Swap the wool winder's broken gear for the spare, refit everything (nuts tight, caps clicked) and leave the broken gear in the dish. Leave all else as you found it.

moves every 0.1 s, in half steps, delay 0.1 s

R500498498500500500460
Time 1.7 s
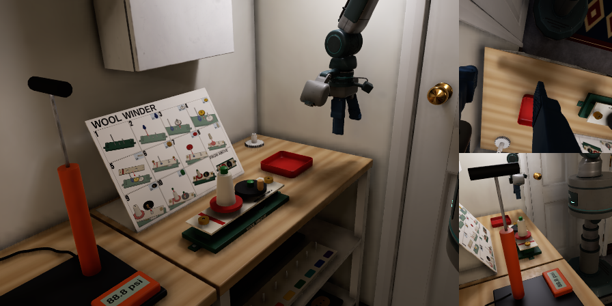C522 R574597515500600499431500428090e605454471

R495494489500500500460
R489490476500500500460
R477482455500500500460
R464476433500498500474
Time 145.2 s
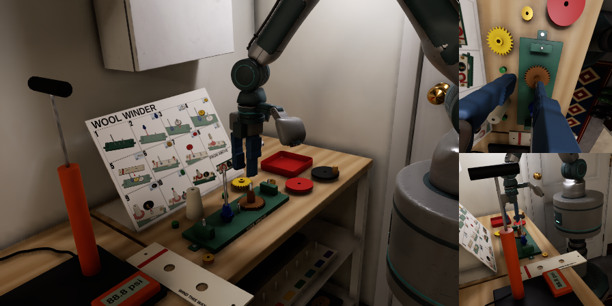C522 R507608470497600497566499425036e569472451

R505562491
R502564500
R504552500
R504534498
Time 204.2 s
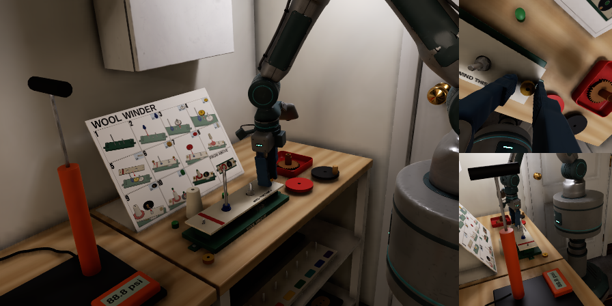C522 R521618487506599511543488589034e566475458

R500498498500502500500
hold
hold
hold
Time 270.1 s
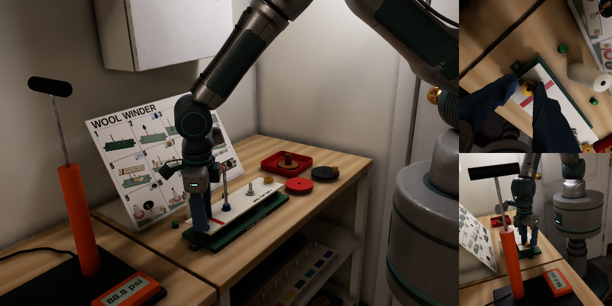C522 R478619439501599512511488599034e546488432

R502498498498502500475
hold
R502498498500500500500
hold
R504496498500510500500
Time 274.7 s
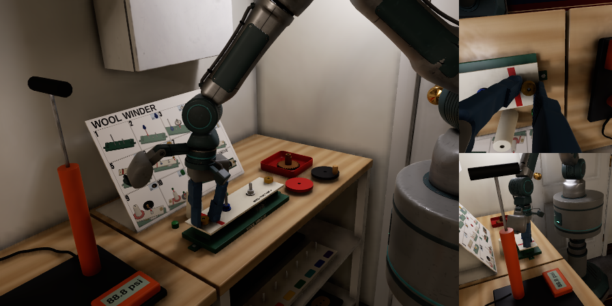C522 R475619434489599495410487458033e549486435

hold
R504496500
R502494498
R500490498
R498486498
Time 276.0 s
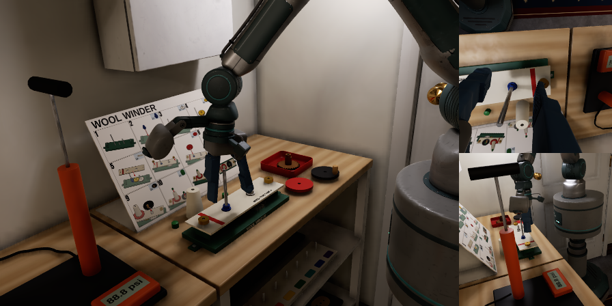C522 R487605439487599493413486453074e561475437

R590490557500484502500
R587496561500484502500
R585500565498482502500
R580502568498482502500
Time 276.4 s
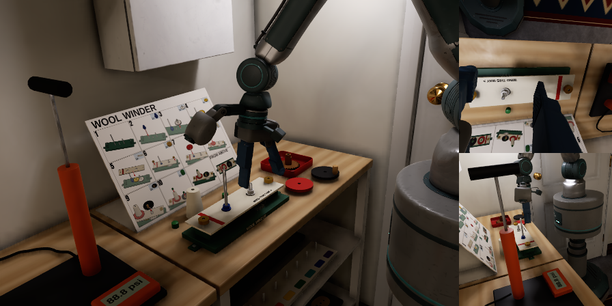C522 R505604451486599491419483444090e573468443

R578506572498482502500
R576512574500484502500
R571516577500484502500
R567520579498484502500
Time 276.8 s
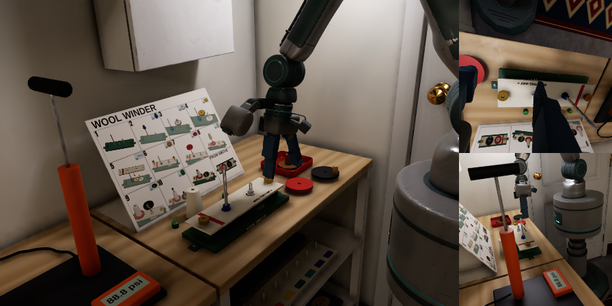C522 R520606466484598487427480434090e580465450

R561528580498486500500
R555538579500488500500
R544546570500488500500
R530552550500492500500
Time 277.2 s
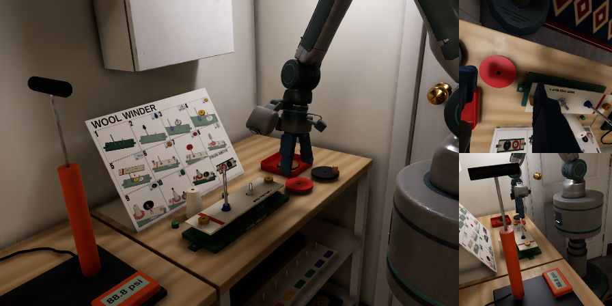C522 R532612482484597483435477428090e582467461

R517550528500496498500
R507538511502498498500
R502522502
hold
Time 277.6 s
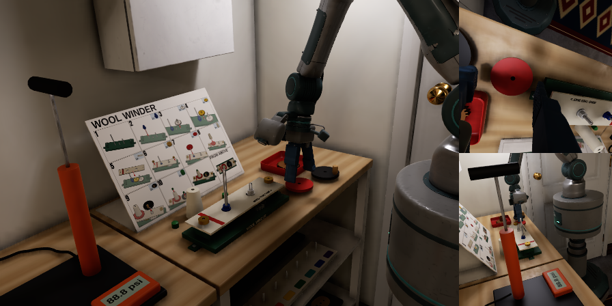C522 R535621487485597482437477426090e578473470

hold
hold
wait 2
R502504498
R502512496500502500500
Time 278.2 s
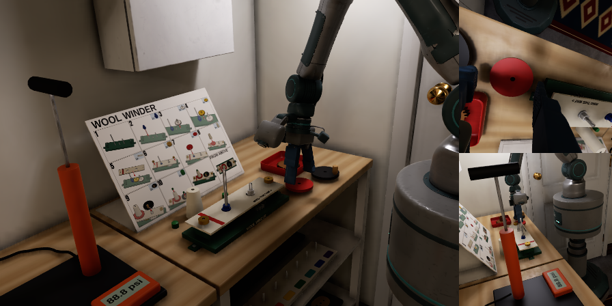C522 R535622487485597483437478426090e577473471

R502522496
R500528496
R502526498
R502516498
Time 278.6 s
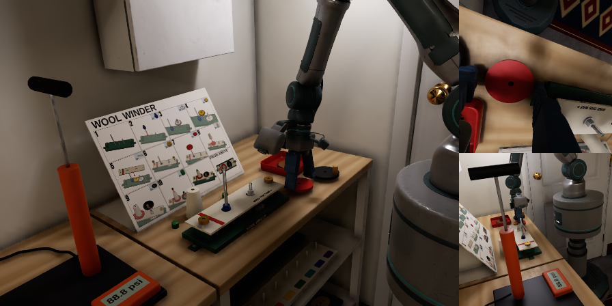C522 R535627486485597483436478426090e574476473

R504506500
R506500503
hold
hold
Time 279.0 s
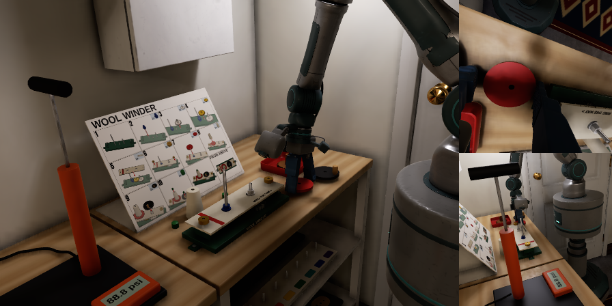C522 R535629487485597483436478426090e573478474

hold
R500498500500500500471
hold
hold
hold
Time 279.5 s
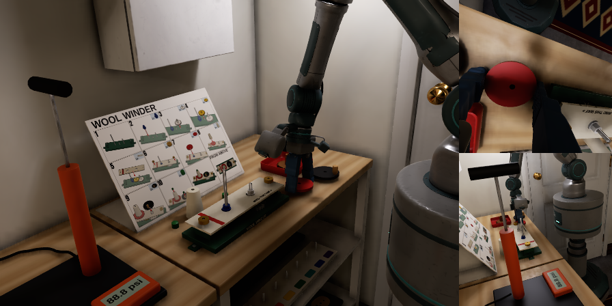C522 R535629487485597483436478426079e573478474

R502498498
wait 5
R502484500
R500466498
R497438494
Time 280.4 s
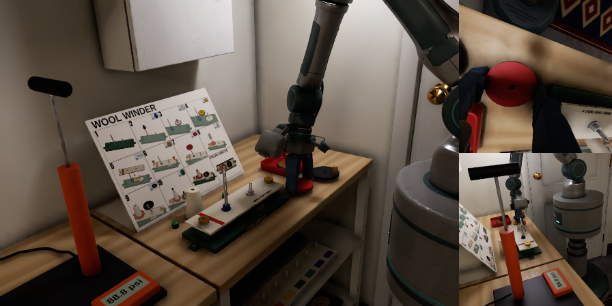C522 R535628487485597483436477426079e573477474

R490414487
R477400477
R462400465
R449406454
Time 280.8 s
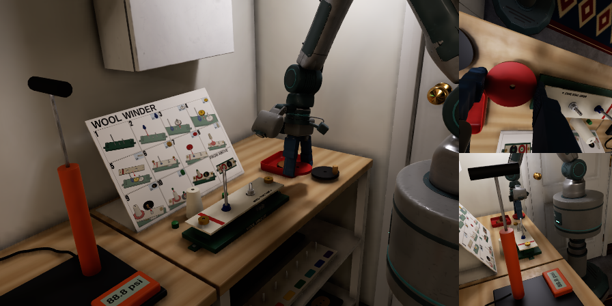C522 R533612485485597484436478426079e582468464

R440414446
R435422440
R431430437
R425438435
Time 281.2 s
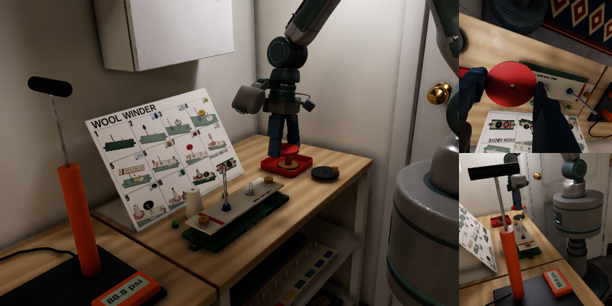C522 R521595475486598484436478426079e587463452

R422446430
R420454428
R418460426
R417472423
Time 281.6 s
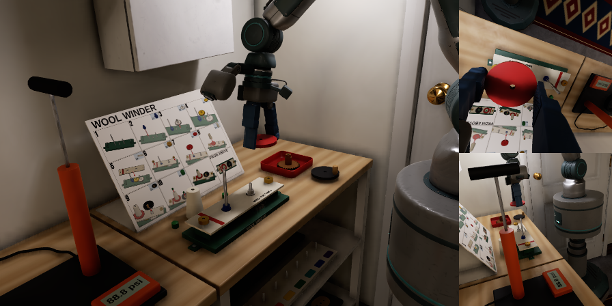C522 R505584461486598484436479426079e585462446

R416484425
R429510437
R445532451
R473546473
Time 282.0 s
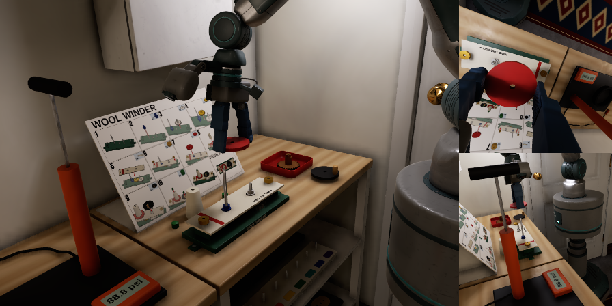C522 R488581446486598484436479426079e576466442

R491544491
R504534502
R504522502
hold
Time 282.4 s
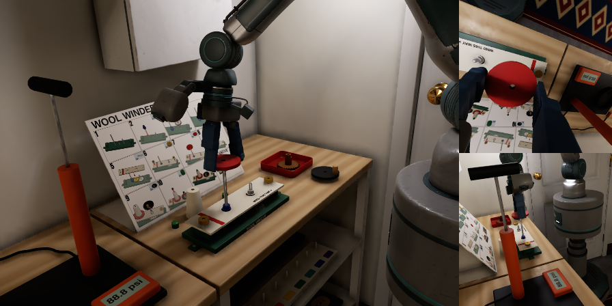C522 R484590443486598483436478426079e569470441

hold
hold
R504498500
hold
hold
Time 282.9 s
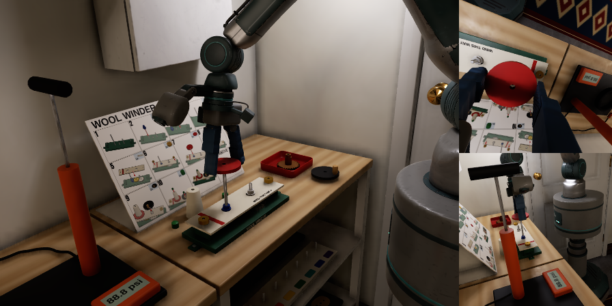C522 R484592443485598483436478426079e568470442

R502500500
R504502500
R504502500
R504502500
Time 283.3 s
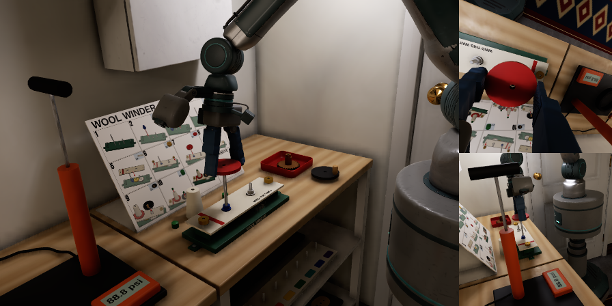C522 R484593443486598483436478426079e568471442

R502502500
R502502500
R502500500
R502500500
